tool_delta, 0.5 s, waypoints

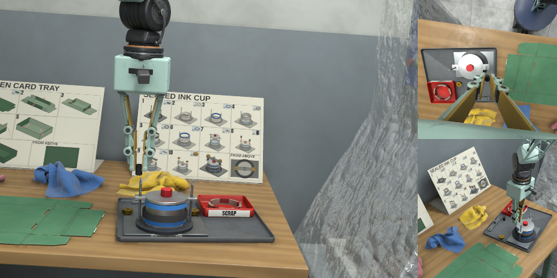R -142 289 1219, 0 100 2, -100 0 0, 15. Camera 451, 1 18 98, 100 -7 0

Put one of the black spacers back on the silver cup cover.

R525493490500502500495
